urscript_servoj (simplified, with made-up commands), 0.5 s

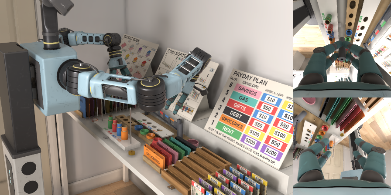R joints 84 64 -73 91 -67 106 -8, 438 -293 251, -27 32 -91, -77 -64 0, 60, tips 19 -38 131, 19 38 131, -19 38 131, -19 -38 131. L joints 95 55 -88 120 -77 75 64, 412 108 234, 2 -35 -94, 100 1 2, 0, tips 19 7 130, 19 -6 130, -19 -17 131, -19 16 131. Torso joints 713. Base. Camera -395 -1441 788, 49 80 -34, 85 -52 0
right: servoj([1.4630, 1.1161, -1.2752, 1.5856, -1.1739, 1.8525, -0.1320])
right: rq_move(119)
right: set_thumb([0.019, -0.038, 0.131])
right: set_index([0.019, 0.038, 0.131])
right: set_middle([-0.019, 0.038, 0.131])
right: set_ring([-0.019, -0.038, 0.131])
left: servoj([1.6586, 0.9682, -1.5332, 2.0877, -1.3387, 1.3127, 1.1192])
left: rq_move(255)
left: set_thumb([0.019, 0.007, 0.130])
left: set_index([0.019, -0.006, 0.130])
left: set_middle([-0.019, -0.017, 0.131])
left: set_ring([-0.019, 0.016, 0.131])
set_torso([0.713])
set_base([0.000, 0.000, 0.0000])

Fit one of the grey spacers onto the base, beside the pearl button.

right: servoj([1.4635, 1.1149, -1.2756, 1.5849, -1.1755, 1.8529, -0.1317])
right: rq_move(118)
right: set_thumb([0.019, -0.039, 0.131])
left: servoj([1.7249, 1.3920, -1.3953, 2.2079, -1.0975, 1.5745, 0.7535])
left: set_thumb([0.019, 0.005, 0.130])
left: set_index([0.019, -0.003, 0.129])
left: set_middle([-0.019, -0.012, 0.130])
left: set_ring([-0.019, 0.012, 0.129])
set_base([0.000, 0.000, 0.0002])
